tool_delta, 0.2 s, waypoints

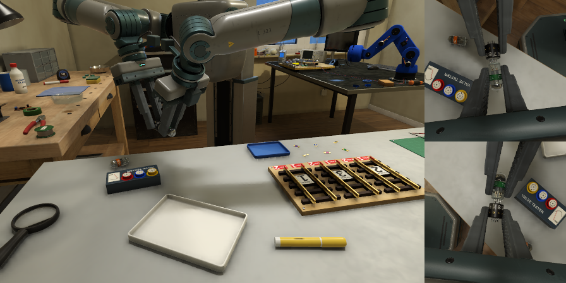R -160 242 685, 25 95 -19, -64 2 -77, 24. L -121 247 652, -36 85 38, 64 -8 77, 21. Camera 363, -1 40 92, 100 2 0

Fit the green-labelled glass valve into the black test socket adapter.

R503500501500501500491 L504500502500500500491
